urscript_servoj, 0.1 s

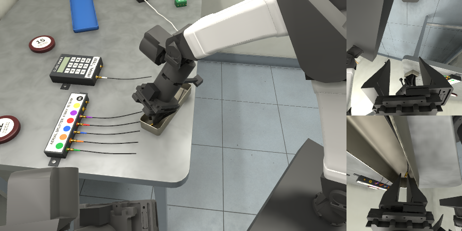R joints 1 31 99 35 58 -74, 491 -239 19, 21 53 -82, -97 21 -11, 16. L joints 41 6 110 42 66 -2, 272 23 119, -1 -54 -84, 74 56 -37, 75. Camera 201 34 559, 39 -46 -80, -76 -65 1
servoj([0.0156, 0.5368, 1.7360, 0.6082, 1.0145, -1.2985]) # right
rq_move(201) # right
servoj([0.7195, 0.1121, 1.9122, 0.7299, 1.1468, -0.0393]) # left
rq_move(0) # left

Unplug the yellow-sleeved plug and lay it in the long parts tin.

servoj([0.0170, 0.5328, 1.7258, 0.6443, 1.0165, -1.2950]) # right
rq_move(188) # right
